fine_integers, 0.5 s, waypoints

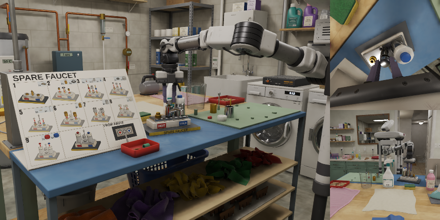R 679 389 991, -1 0 -100, -38 -93 0, 27. Base. Camera -339 1082 1208, 82 -54 -21, -55 -84 1
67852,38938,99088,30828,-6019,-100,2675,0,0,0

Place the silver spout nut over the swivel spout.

67781,38905,98200,29479,-10732,-112,13,-6,-4,-1
